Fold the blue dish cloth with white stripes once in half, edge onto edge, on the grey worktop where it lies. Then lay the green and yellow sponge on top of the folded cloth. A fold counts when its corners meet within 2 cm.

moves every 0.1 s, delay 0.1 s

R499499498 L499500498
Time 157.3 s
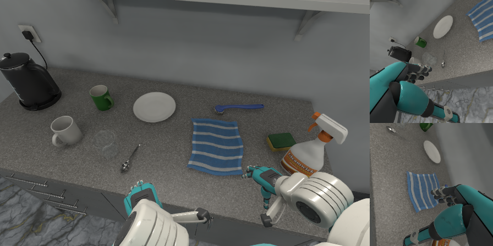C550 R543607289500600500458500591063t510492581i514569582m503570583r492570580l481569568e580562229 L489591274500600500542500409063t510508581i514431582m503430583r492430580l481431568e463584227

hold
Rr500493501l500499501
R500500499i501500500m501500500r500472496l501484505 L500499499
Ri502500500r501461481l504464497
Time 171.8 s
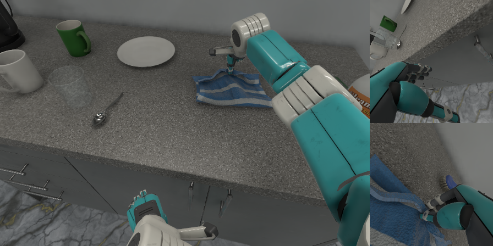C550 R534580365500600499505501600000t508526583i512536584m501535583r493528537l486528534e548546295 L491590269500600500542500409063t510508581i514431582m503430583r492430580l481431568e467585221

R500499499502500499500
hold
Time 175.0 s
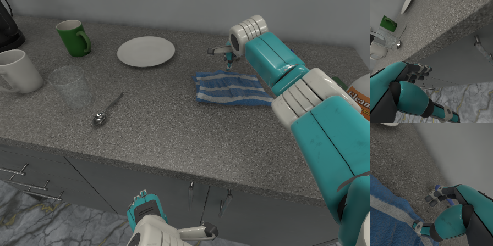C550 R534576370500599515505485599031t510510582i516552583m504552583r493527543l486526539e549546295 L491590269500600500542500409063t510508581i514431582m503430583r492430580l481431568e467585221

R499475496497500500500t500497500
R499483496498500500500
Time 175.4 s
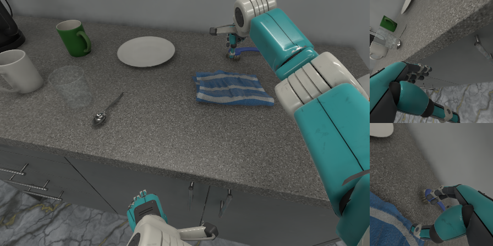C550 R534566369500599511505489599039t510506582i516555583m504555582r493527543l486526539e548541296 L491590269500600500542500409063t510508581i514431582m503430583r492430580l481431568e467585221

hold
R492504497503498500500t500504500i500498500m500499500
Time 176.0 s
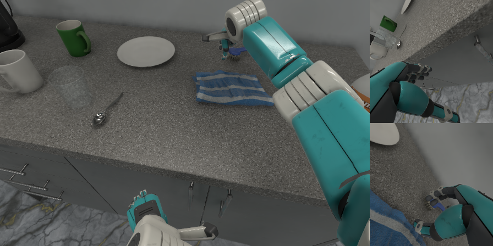C550 R528570369499598519500481598028t510513582i516552583m504551582r493527543l486526539e548545295 L491590269500600500542500409063t510508581i514431582m503430583r492430580l481431568e467585221

R470518498512492500500t500503500i500495500m500496500
R476514498509494500500t500503500i500495500m500496500
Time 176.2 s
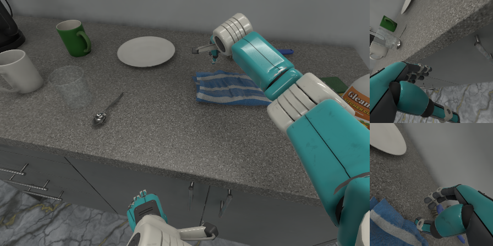C550 R523573370498597526496474597021t510516582i516547583m504546582r493526544l486526539e547549294 L491590269500600500542500409063t510508581i514431582m503430583r492430580l481431568e467585221

R483510498507496500500t500502500i500495500m500496500
R491504498
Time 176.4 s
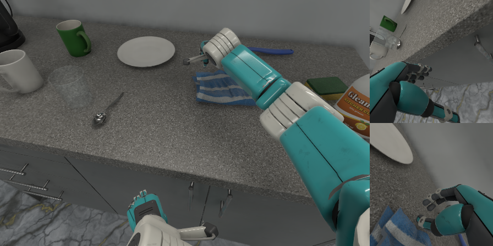C550 R515577370496594534489465593013t510519582i516543583m504542582r493526544l486526539e545552293 L491590269500600500542500409063t510508581i514431582m503430583r492430580l481431568e467585221

R497501497501499500500t500504500i500494500m500496500
Rt500504500i500494500m500496500
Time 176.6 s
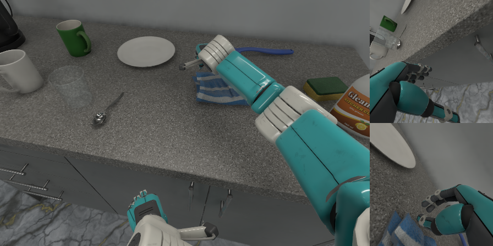C550 R513579370496593537488462592008t510521582i516539583m504539582r493526544l486526539e544553293 L491590269500600500542500409063t510508581i514431582m503430583r492430580l481431568e468585221

Rt500504500i500495499m500496500
Rt500504500m500495500
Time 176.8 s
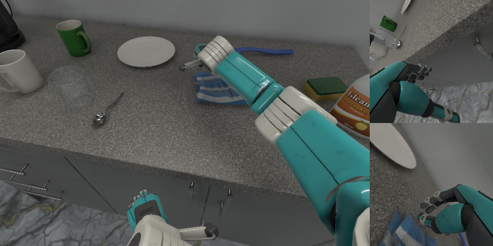C550 R513579370495593537487462592003t510523582i516536583m504537582r493526544l486526539e544553293 L491590269500600500542500409063t510508581i514431582m503430583r492430580l481431568e468585221

Rt500504500
R500503499t500505500
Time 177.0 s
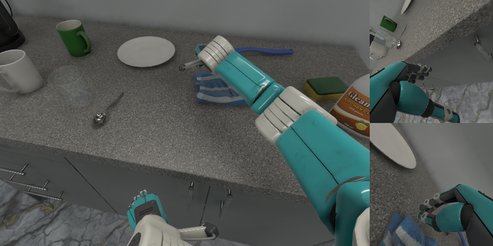C550 R513579370495593537487462592000t510525582i516532582m504534583r493526544l486526539e544553293 L491590269500600500542500409063t510508581i514431582m503430583r492430580l481431568e467585221

R499511500t500505499i499498500m500498499r500500499
R498515500t501511495i498494498m500495497r500500498l500500499
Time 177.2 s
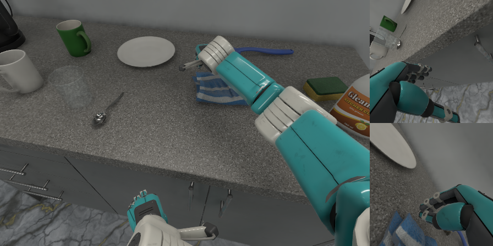C550 R513580370495593537487462592000t510527582i516533582m504533583r493526544l486526539e543553293 L491590269500600500542500409063t510508581i514431582m503430583r492430580l481431568e467585221

R498515500l501500498
R498511499t500505498i499497499m499497499r500500498
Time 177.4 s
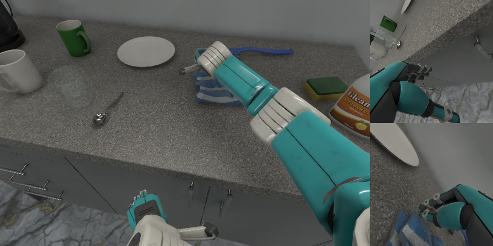C550 R513583371495593537487462592000t510528582i516533583m504533583r493526543l486526539e541554293 L491590269500600500542500409063t510508581i514431582m503430583r492430580l481431568e467585221

R498505498i499497499r500500498
R497502498l500500499
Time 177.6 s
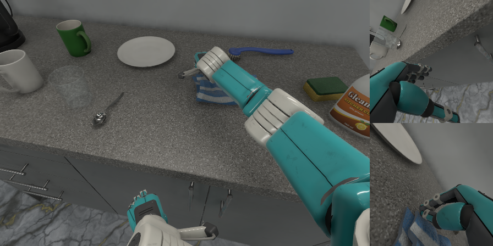C550 R513586371496593537487462592000t510529581i516532583m505532582r493526542l486526537e540554293 L491590269500600500542500409063t510508581i514431582m503430583r492430580l481431568e468585221

R496500498t501511496i498494497m500495497
R497495497t502517492i497491496m500492495r500500498l500500499
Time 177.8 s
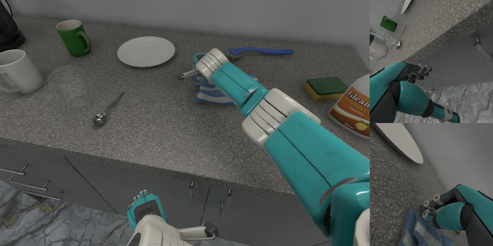C550 R512587371495593537487462592000t510528582i516532583m503532583r494526541l486526537e538554293 L491590269500600500542500409063t510508581i514431582m503430583r492430580l481431568e468585221

R499488496m499492495l500500498
R503483495
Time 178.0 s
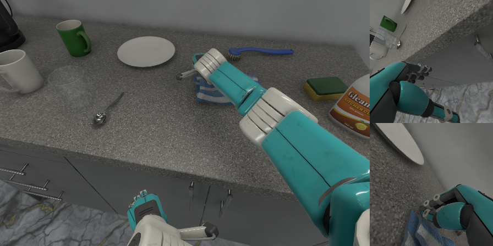C550 R511586371496593537487462592000t510530581i516531582m504531582r494526540l486526536e538554293 L492590269500600500542500409063t510508581i514431582m503430583r492430580l481431568e468585221

R506480493r500501499
R506483493t502515493m499492496r500501499l500501499
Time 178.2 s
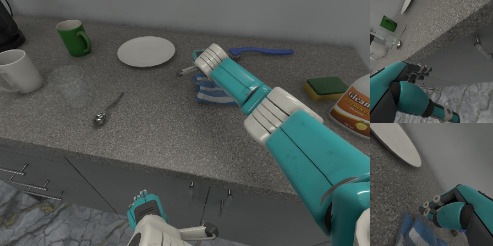C550 R512583371496593537487462592000t510531581i516530582m504531582r494526539l486526535e540553293 L492590269500600500542500409063t510508581i514431582m503430583r492430580l481431568e468585221

Rt501507497i498497499m499496498r500500498
Rt500501500i499500500m500499500r500501499
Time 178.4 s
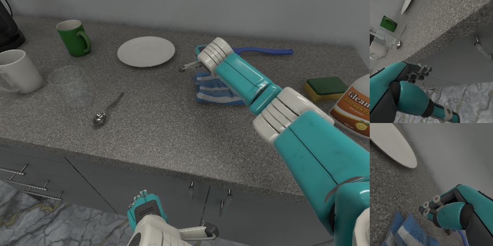C550 R513580370496593537487462592000t510531581i516530582m505531582r494527539l486526535e544553293 L492590269500600500542500409063t510508581i514431582m503430583r492430580l481431568e468585221

Ri500501500m500500499r500501501l500500501
Rt500502499i500499500r500500502l500499502
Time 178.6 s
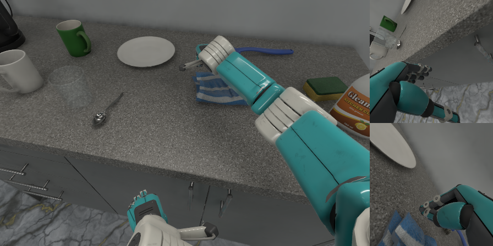C550 R513579370496593537487462592000t510531581i515531582m504531582r494527537l486527534e544553293 L491590269500600500542500409063t510508581i514431582m503430583r492430580l481431568e467585221

Rm499499499
Rt500503498r500500501
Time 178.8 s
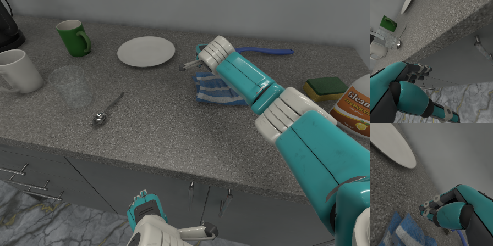C550 R513579370496593537487462592000t510530582i516532582m504532582r494528538l486527535e544553293 L491590269500600500542500409063t510508581i514431582m503430583r492430580l481431568e468585221

R499503497
R498510494
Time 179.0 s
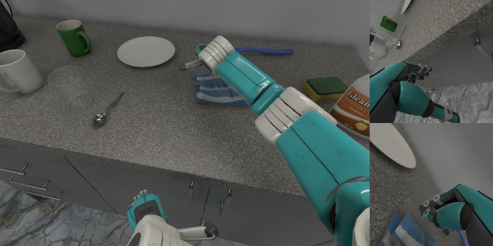C550 R513579370495593537487462592000t510531581i516532583m503532582r494527539l486526536e544553293 L491590269500600500542500409063t510508581i514431582m503430583r492430580l481431568e467585221

R498514493
R499513496i500498500
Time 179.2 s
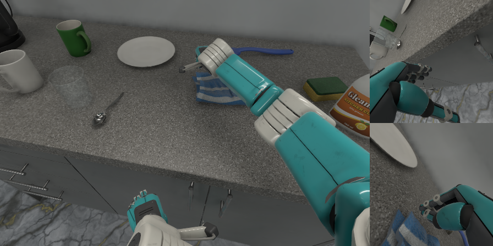C550 R513581369495593537487462592000t510530581i516532583m503532582r494527540l486526536e544554292 L491590269500600500542500409063t510508581i514431582m503430583r492430580l481431568e468585221

R499510499
R499509499
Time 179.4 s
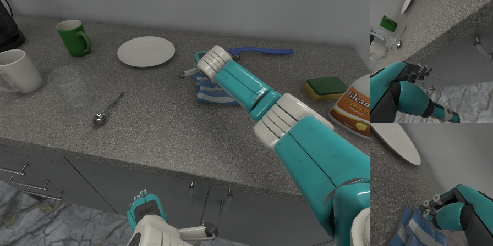C550 R513584369495593537488462592000t510530581i516532582m503532582r494527540l486526536e543556292 L491590269500600500542500409063t510508581i514431582m503430583r492430580l481431568e467585221

R498506499t501505498i499497499m500496499
R497502500t502512495i498494498m500493497
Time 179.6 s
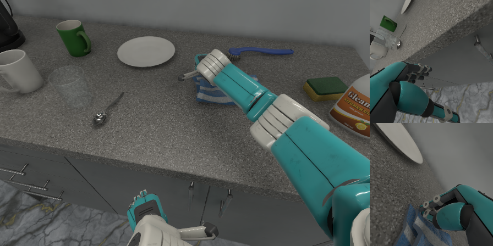C550 R513586369496593537487462592000t510530581i516531582m503532582r494527540l486526536e542556292 L491590269500600500542500409063t510508581i514431582m503430583r492430580l481431568e468585221

R497500500t502515493i497493497m500492496r500500499l500501499
R496499500r500500498
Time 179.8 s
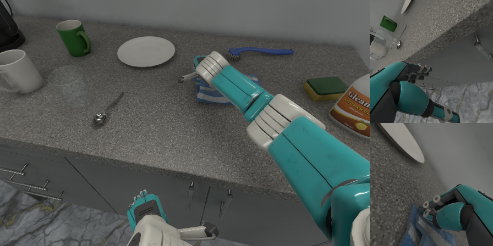C550 R512587370496593537487462592000t510531581i517530582m503531582r494527540l486526536e541556292 L491590269500600500542500409063t510508581i514431582m503430583r492430580l481431568e468585221

R497495499t501515493i496493497m499492495l501501499
R500488497l500500499
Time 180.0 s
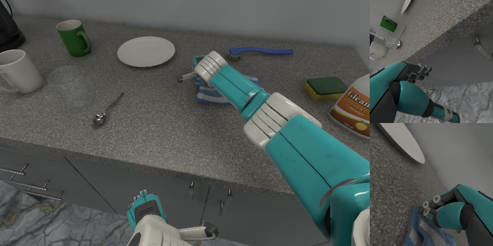C550 R511587370495593537487462592000t511532581i516529582m504531582r494528539l485527535e539555292 L491590269500600500542500409063t510508581i514431582m503430583r492430580l481431568e468585221

R503482495m499492495r500501499l500500499
R506480493
